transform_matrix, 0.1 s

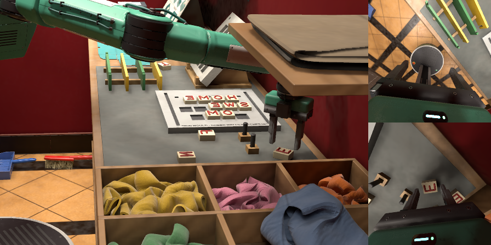R 528 -752 53, 0 0 -100, 38 -92 0, 56. L 359 83 284, 0 0 -100, 17 -99 0, 110. Base. Camera -531 -1686 636, 58 73 -37, 80 -60 4
right matrix: 0.924 0.382 -0.002 0.528 0.382 -0.924 -0.002 -0.752 -0.002 0.002 -1.000 0.053; gripper: 0.056
left matrix: 0.986 0.166 -0.003 0.359 0.166 -0.986 -0.002 0.083 -0.004 0.001 -1.000 0.284; gripper: 0.110
base: 0.000 0.000 0.000

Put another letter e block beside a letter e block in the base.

right matrix: 0.928 0.374 -0.003 0.526 0.374 -0.928 -0.001 -0.753 -0.003 0.000 -1.000 0.034
left matrix: 0.986 0.166 -0.002 0.359 0.166 -0.986 -0.002 0.083 -0.003 0.002 -1.000 0.284
